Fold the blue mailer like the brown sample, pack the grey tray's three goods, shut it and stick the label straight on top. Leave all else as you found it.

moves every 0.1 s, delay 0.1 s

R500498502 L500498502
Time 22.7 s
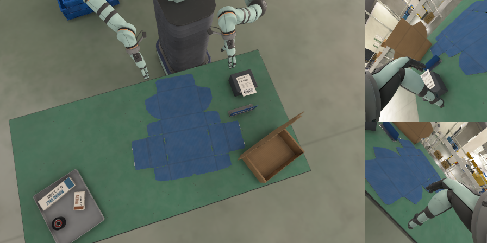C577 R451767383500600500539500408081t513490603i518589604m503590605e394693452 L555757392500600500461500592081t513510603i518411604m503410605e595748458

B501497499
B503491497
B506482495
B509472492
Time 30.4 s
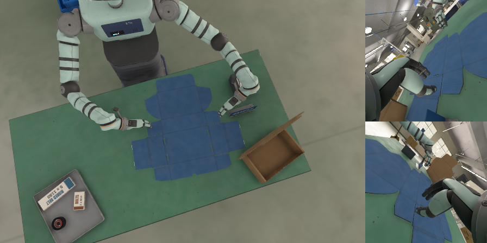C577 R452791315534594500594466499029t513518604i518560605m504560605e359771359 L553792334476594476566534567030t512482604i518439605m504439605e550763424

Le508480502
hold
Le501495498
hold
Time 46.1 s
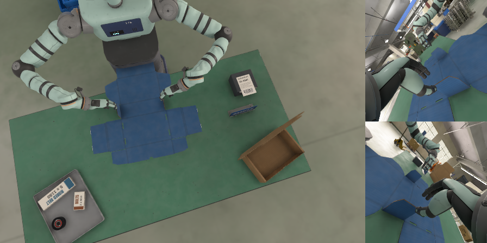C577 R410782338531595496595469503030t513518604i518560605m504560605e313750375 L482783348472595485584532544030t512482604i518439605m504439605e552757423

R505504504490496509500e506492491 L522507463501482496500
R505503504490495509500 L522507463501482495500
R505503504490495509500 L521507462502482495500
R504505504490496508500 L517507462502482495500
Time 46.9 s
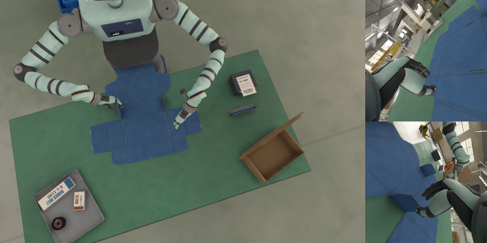C577 R413789339512596474598493518030t513518604i518560605m504560605e317748370 L495791316492598483555519581030t512482604i518439605m504439605e544757407

R499519501 L478509458501482498500
R500515501 L477509461502482499500
R500510502 L477510464502483501500
R500505502 L476511468502485502500
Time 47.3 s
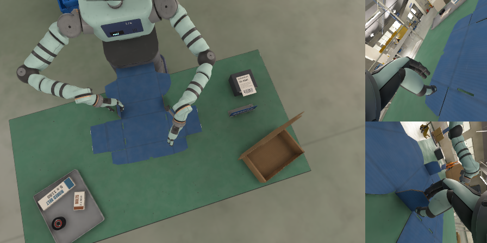C577 R413798339512596474598492518030t513518604i518560605m504560605e318753371 L485797295497599486529514595030t512482604i518439605m504439605e523758388

L475511472502487504500
L474511473502487505500
L476511476501488504500
L485506486500493502500
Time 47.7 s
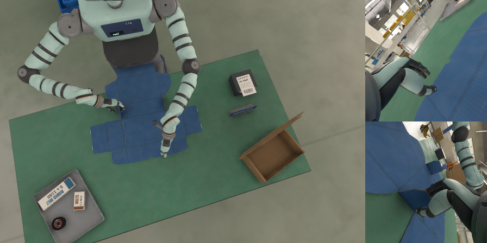C577 R413799339512596474598492518030t513518604i518560605m504560605e318754371 L475802284494599490511511599030t512482604i518439605m504439605e508758380

hold
hold
hold
hold
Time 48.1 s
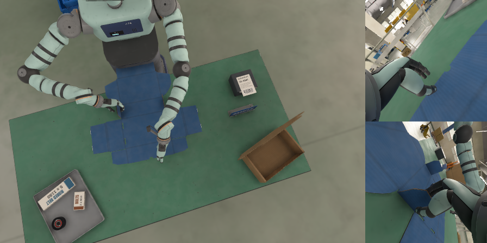C577 R413799339512596474598492518030t513518604i518560605m504560605e318754371 L472803280493599490505511599030t512482604i518439605m504439605e500757378

hold
Lt504498501i500496500
L500498502t524487498i501481499m500489503
Lt540470488i503462493m500470502
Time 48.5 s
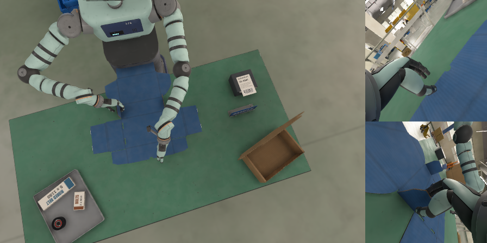C577 R412799339512596474598492518030t513518604i518560605m504560605e318754371 L471804279493599489505511599031t515481605i518437605m504439605e500757378

Lt539455473i504454484m500445489
Lt517448464i503465481m500448480
Lt495458469i502481486m500466480
Lt488476482i501491492
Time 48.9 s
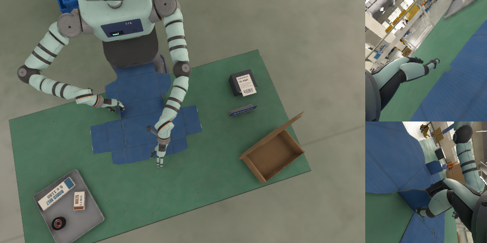C577 R413799339512596474598492518030t513518604i518560605m504560605e318754371 L471803279493599489505511599037t561438580i521391592m503387599e500757378

Lt492491494i500499499m500496496
Lt497499500i499514508m500507506
Lt502502502i498534510m500528513
Lt502503503i498540502m501546509
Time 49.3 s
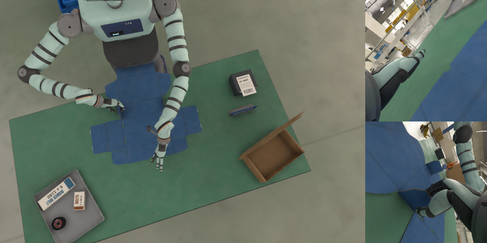C577 R413799339512596474598492518030t513518604i518560605m504560605e318754371 L471803279493599489505511599021t550415564i522388589m503375589e500757378

Lt503503502i498532494m501542500
Li499515495m500525495
Lt502502501i500506497m500510496
Lm500505497
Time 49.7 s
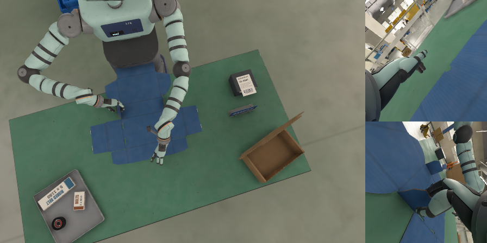C577 R413799339512596474598492518030t513518604i518560605m504560605e318754371 L471803279493599489505511599000t553418567i519431590m504426596e500757378

hold
Lt509505494i500501499
Lt508503492
Lt513507493
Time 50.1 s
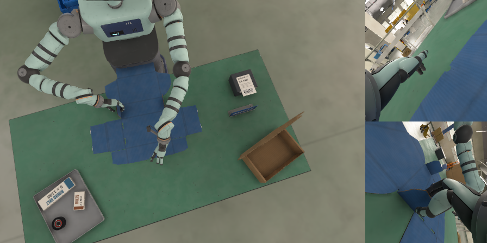C577 R413799339512596474598492518030t513518604i518560605m504560605e318754371 L471803279493599489505511599000t558421564i519432588m504429594e500757378

Lt507507496
Lt497504498
Lt488499499
Lt485497499
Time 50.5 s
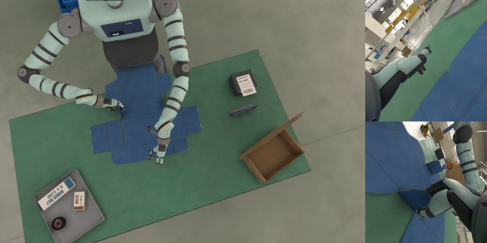C577 R413799339512596474598492518030t513518604i518560605m504560605e318754371 L471803279493599489505511599000t564426559i519433588m504429594e500757378

Lt486498499
Lt491499499
hold
hold
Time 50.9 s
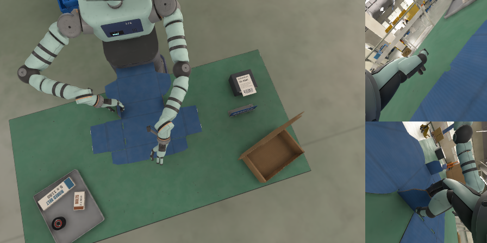C577 R413799339512596474598492518030t513518604i518560605m504560605e318754371 L471803279493599489505511599000t547424558i519433588m504429594e500757378

hold
hold
L501498503
hold
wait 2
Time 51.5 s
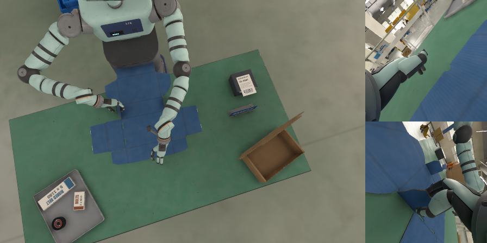C577 R413799339512596474598492518030t513518604i518560605m504560605e318754371 L472804280493599489505511599000t546424557i519433588m504429594e500757378

Rt500504500i500495500m500495500 L501501502
L501504502
Rt500504500i500495500m500495500 L500505502
Rt499504500i500495500m500495500 L500505502
Rt499504500i500495500m500495500 L500505503
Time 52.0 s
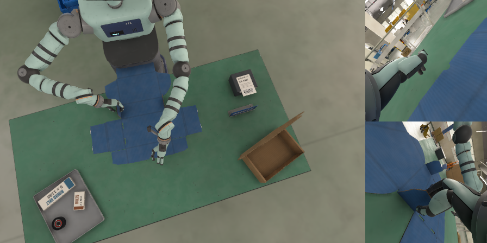C577 R413799339512596474598492518022t513522604i518556605m504556605e318754371 L472805280493599489505511599000t546424557i519433588m504429594e499758378

Rt500504500i500494500m500495500 L500505503
Rt500504500i500494500m500495500 L500506502
Rt500504500i500494500m500495500 L501506502
Rt500504500i500494500m500495500 L501505503
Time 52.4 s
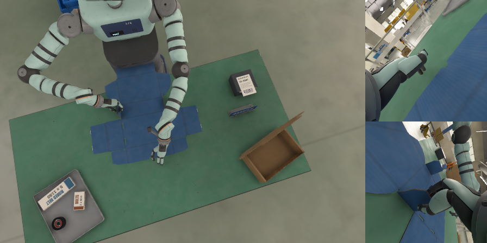C577 R413799339512596474598492518009t513527604i518548606m504549605e318754371 L471809280493599489505511599000t546424557i519433588m504429594e497759378

Rt500504500i500494500m500495500 L501505503
Rt500504500m500495500 L500505502
R501497501t500504500 L500505502
R502492501t501507498i499495498m500498499 L500503503
